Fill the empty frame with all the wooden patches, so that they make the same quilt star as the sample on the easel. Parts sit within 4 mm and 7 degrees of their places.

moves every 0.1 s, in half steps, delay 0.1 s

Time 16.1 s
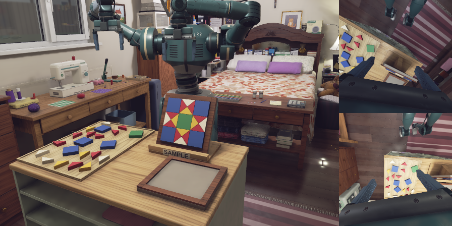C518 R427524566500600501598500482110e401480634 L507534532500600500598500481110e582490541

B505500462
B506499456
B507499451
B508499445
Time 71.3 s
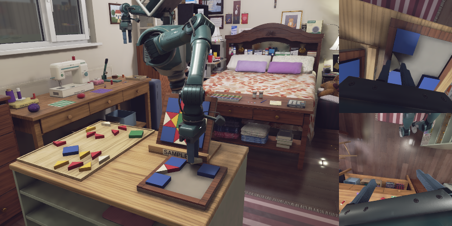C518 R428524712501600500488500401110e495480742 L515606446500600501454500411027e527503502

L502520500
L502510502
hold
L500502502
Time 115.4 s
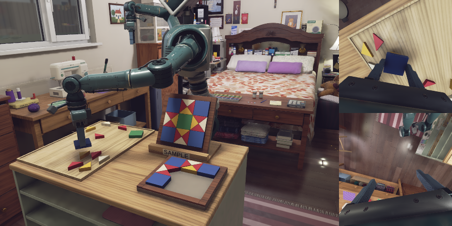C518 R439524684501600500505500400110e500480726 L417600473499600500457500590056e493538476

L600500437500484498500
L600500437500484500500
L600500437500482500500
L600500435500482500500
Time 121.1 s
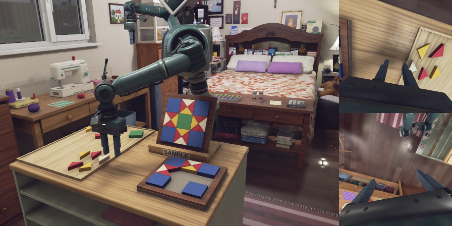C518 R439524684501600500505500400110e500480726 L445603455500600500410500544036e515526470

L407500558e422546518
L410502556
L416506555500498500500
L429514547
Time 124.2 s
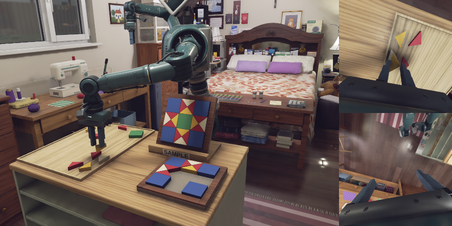C518 R439524684501600500505500400110e500480726 L434600465499600500409499542027e506533471

L601500454
L601500454500502500500
L599500453502502500500
L599500453e561442512
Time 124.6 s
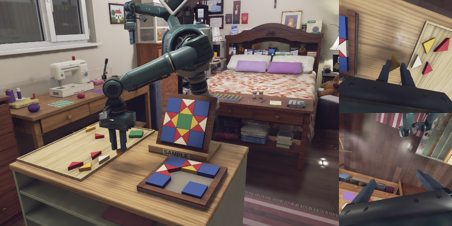C518 R439524684501600500505500400110e500480726 L455600455499600500410500543027e522519470

L599500453500502500500e553454513
L601500452
L599500453500502500500
L597502455500502498500
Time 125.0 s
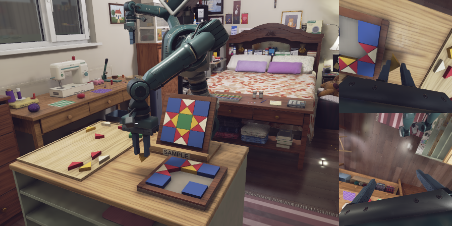C518 R439524684501600500505500400110e500480726 L476600445499600500410499544027e534508473

L590504456500502498500
L577510462
L561516472500502500500
L539522482
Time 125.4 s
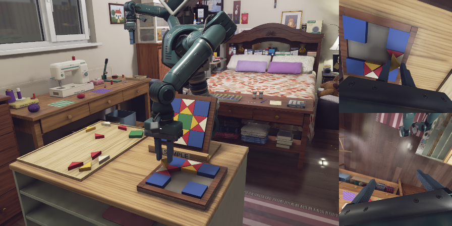C518 R439524685501600500505500400110e500481726 L494602437500600500411500545027e540503476

L520520491
L507514497
hold
hold
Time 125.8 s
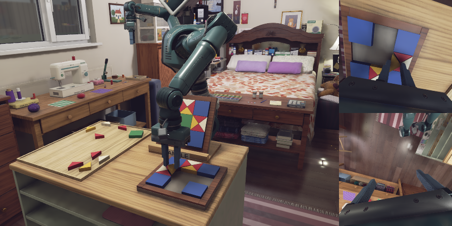C518 R439524684501600500505500400110e500481726 L497605435500600500411500546027e541503475

L500500500
hold
L500504500
L500508500500502500500
L500514500
L498518500
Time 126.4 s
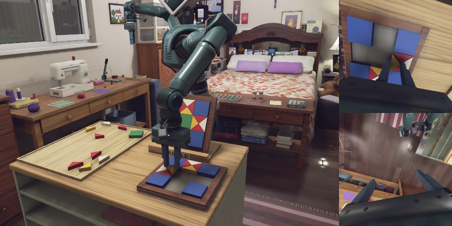C518 R439524685501600500505500400110e500480726 L498606435500600500411500546027e540504475

L498516500
L498508502
hold
L500502502
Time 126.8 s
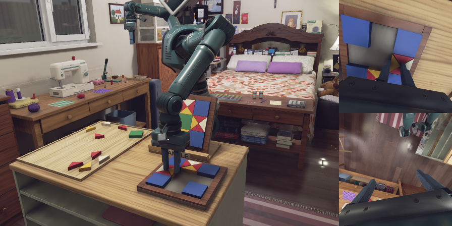C518 R439524684501600500505500400110e500480726 L497609435500600500412500547027e539505475

hold
L500502500500500500510
L500500500500500500506
hold
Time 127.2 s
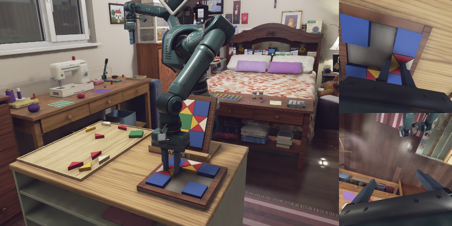C518 R439524684501600500505500400110e500480726 L497609435500600500412500547032e539505474

hold
hold
hold
L494484501
L485470506500500500504
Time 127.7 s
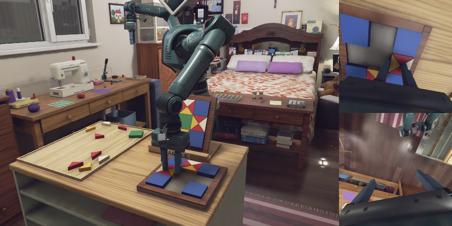C518 R439524684501600500505500400110e500480726 L497609435500600500412500547033e539505474

L463468518e506496503
L441478529
L419488537500502500500
L410496542
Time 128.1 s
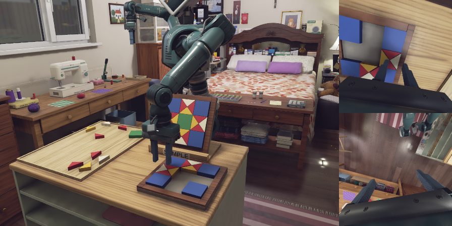C518 R439524685501600500505500400110e500481726 L488603440500600500412500547037e539504475

L405500545
L405500545
L406500543500502500500
L406500543
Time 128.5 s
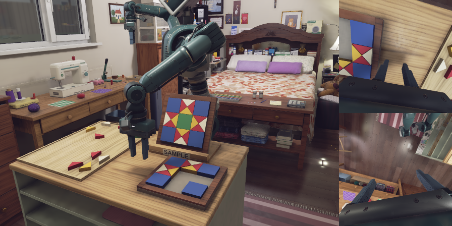C518 R439524685501600500505500400110e500481726 L469603449500600500412500548037e531510472

L406500543
L406500543
L408502544500502500500
L414506541
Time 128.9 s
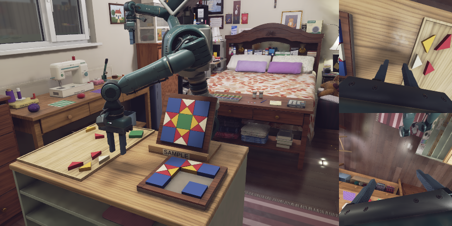C518 R439524684501600500505500400110e500481726 L451603457500600500412500548037e520521470

L428514533500502502500
L443520525
L465522517
L482520509500502500500
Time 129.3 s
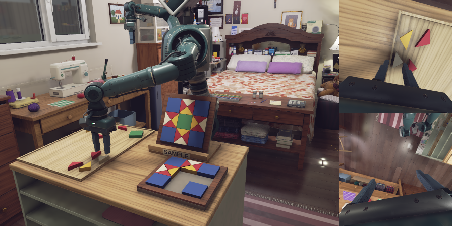C518 R439524685501600500505500400110e500481726 L435606464500600500413500549037e509532471

L495514503
hold
hold
hold
L500510500500498500500
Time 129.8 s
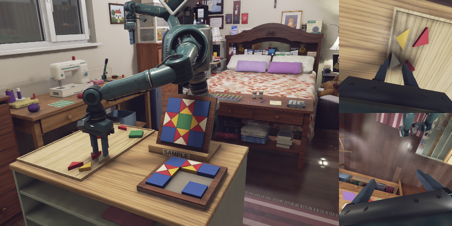C518 R439524684501600500505500400110e500481726 L434608465500600500413500550037e506534472

L500520498
L500522498
L500514500500500500485
hold
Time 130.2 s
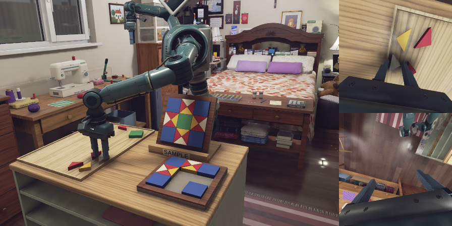C518 R439524684501600500505500400110e500481726 L434611465500600500413500549037e506535472

L500504500
hold
hold
L500502500500500500494
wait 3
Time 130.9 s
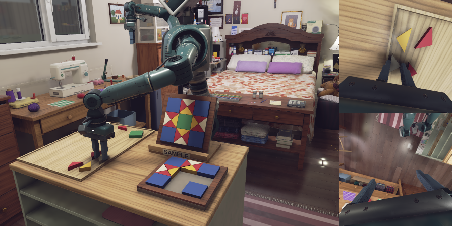C518 R439524685501600500505500400110e500481726 L434612465500600500413499549027e506536472

L500482500
L505462497
L522446487
L549446476500498500500
L577460464
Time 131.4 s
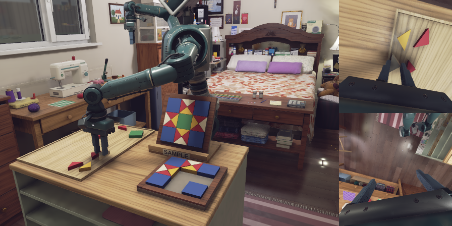C518 R439524685501600500505500400110e500481726 L435606464500600500413500549027e509532471

L595480455
L605492450
L606498449e566440507
L606500449500498500500e561444512
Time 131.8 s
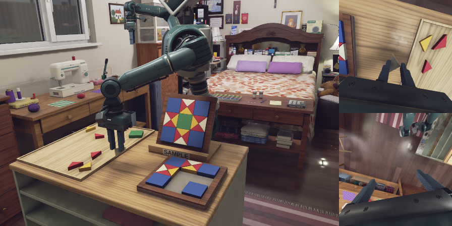C518 R439524684501600500505500400110e500481726 L454600455499600500413500549027e523518470

L606500449e554448515
L606500449e548456516
L606500449e544462517
L605500450e538470516
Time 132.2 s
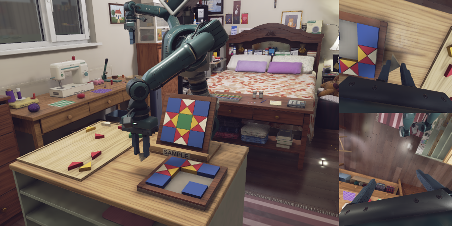C518 R439524685501600500505500400110e500480726 L476600445499600500412499548027e535507473

L606500449500498498500e536478516
L606500449
L603500450
L603502452
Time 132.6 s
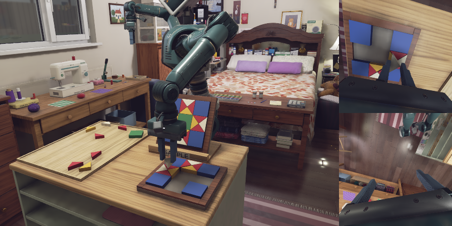C518 R439524685501600500505500400110e500481726 L497600434500600500412500547027e543502476

L597504453
L581512461500498500500
L564518468
L540522480
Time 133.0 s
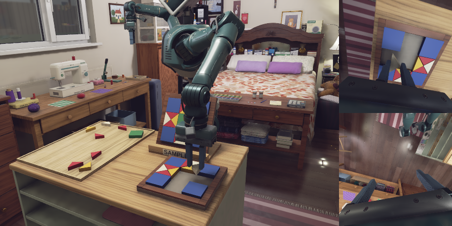C518 R439524685501600500505500400110e500481726 L516601425500600500412500547027e548503478

L520522489
L507514497
hold
hold
